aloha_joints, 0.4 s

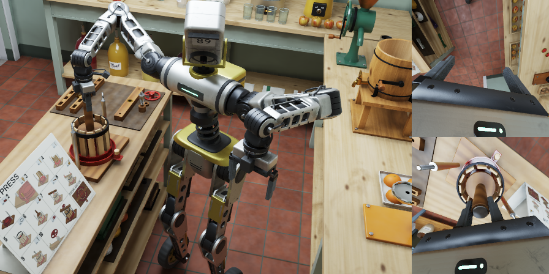R joints 39 118 -45 132 105 -75 44, 248 -412 262, 0 0 -100, 39 92 -1, 33. L joints -7 119 21 95 120 -98 15, 366 424 427, 0 0 -100, 0 100 0, 110. Torso joints 483. Base. Camera 1196 858 1273, -65 -47 -60, -61 79 5
[-0.125, 2.080, 0.360, 1.661, 2.099, -1.715, 0.255, 1.00, 0.683, 2.057, -0.783, 2.300, 1.827, -1.304, 0.768, 0.30, 0.483, 0.000, 0.000, 0.000]

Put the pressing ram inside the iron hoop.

[-0.125, 2.080, 0.360, 1.661, 2.099, -1.715, 0.255, 1.00, 0.584, 1.967, -0.934, 2.303, 1.619, -1.130, 0.845, 0.21, 0.483, 0.000, 0.000, 0.000]
